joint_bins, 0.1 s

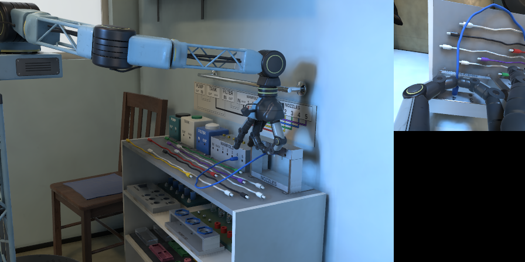R joints 76 98 88 61 83 -84 75, 655 -627 124, 0 -1 -100, -2 100 -1, 0, tips 0 -16 160, 30 110 168, 0 4 161, -30 111 168. Torso joints 645. Camera -274 -1701 491, 52 83 -21, 85 -53 0

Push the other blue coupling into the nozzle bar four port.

128 128 128 128 128 128 128 1 128 124 130 128 132 124 128 136 131 128 133 125 128
